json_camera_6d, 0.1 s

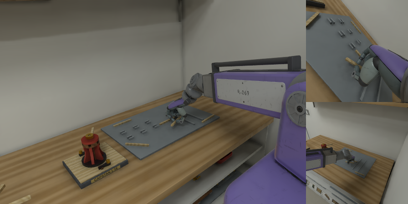R 104 96 1002, 7 92 37, -81 -16 56, 0, tips 17 38 104, 19 56 103, 7 32 71, -8 28 65, -17 31 57. Base. Camera 498, -7 -93 -37
{"arm": {"position": [0.104, 0.096, 1.002], "rotation": [-0.579, 0.344, -0.739, -0.812, -0.165, 0.560], "gripper": 0.000, "thumb": [0.017, 0.038, 0.104], "index": [0.019, 0.056, 0.103], "middle": [0.007, 0.032, 0.071], "ring": [-0.008, 0.028, 0.065], "little": [-0.017, 0.031, 0.057]}, "base": [0.000, 0.000, 0.000]}

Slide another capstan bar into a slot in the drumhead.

{"arm": {"position": [0.092, 0.096, 0.996], "rotation": [-0.625, 0.332, -0.707, -0.777, -0.180, 0.603], "gripper": 0.000, "thumb": [0.018, 0.042, 0.101], "index": [0.020, 0.051, 0.101], "middle": [0.007, 0.033, 0.071], "ring": [-0.008, 0.029, 0.064], "little": [-0.016, 0.031, 0.057]}, "base": [0.000, 0.000, 0.000]}
